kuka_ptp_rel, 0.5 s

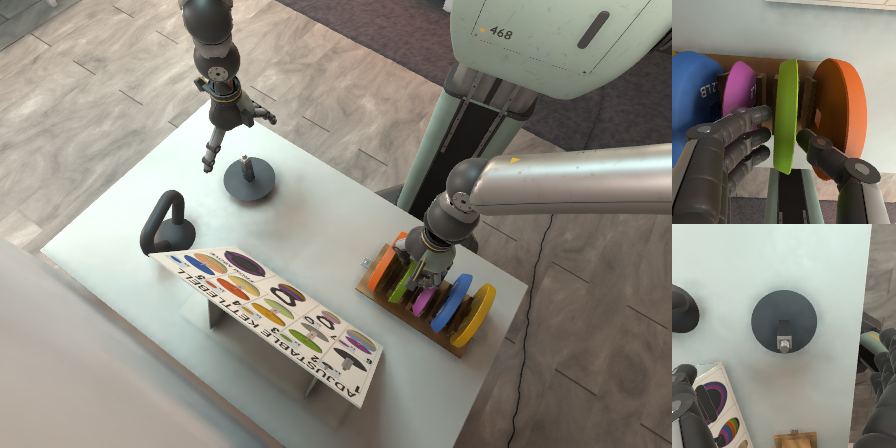R joints -19 116 -18 123 -45 2 -44, 332 -481 169, -1 -1 -100, -98 21 0, 126, tips 0 -93 133, 23 91 135, 0 91 135, -23 91 135. L joints 105 0 -128 105 -49 6 -88, 423 -17 138, 0 -1 -100, -18 -98 1, 25, tips 0 22 144, 23 -21 146, 0 -21 146, -23 -21 146. Torso joints 818. Base. Camera 761 -92 899, -42 -13 -90, -41 91 6

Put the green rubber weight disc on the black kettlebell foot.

R: PTP_REL {A1 1.04, A2 -0.27, A3 -0.47, A4 0.08, A5 0.37, A6 1.19, A7 -0.21}
L: PTP_REL {A1 0.04, A2 -0.33, A3 -0.01, A4 -0.16, A5 -0.27, A6 0.08, A7 0.12}
L: GRIP(17.8)
L: SET_thumb({thumb_x 0.0, thumb_y -4.6, thumb_z 0.1})
L: SET_index({index_x 0.0, index_y 3.8, index_z -0.1})
L: SET_middle({middle_x 0.0, middle_y 3.8, middle_z -0.1})
L: SET_ring({ring_x 0.0, ring_y 3.8, ring_z -0.1})
